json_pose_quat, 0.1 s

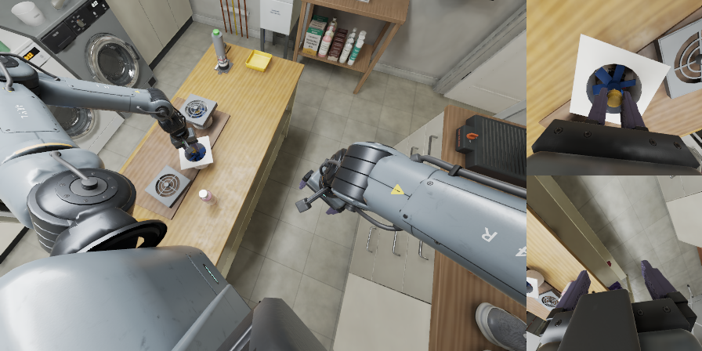R 392 11 350, 0 0 -100, 0 -100 0, 94. L 238 552 120, 0 0 -100, -93 38 0, 26. Base. Camera 198 39 857, 24 24 -94, 72 -70 0
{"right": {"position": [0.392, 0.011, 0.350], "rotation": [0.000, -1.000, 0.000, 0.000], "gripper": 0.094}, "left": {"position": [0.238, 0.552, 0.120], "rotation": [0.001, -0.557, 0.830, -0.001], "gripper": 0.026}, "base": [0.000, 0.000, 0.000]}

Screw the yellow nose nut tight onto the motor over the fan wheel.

{"left": {"position": [0.237, 0.552, 0.115], "gripper": 0.001}}
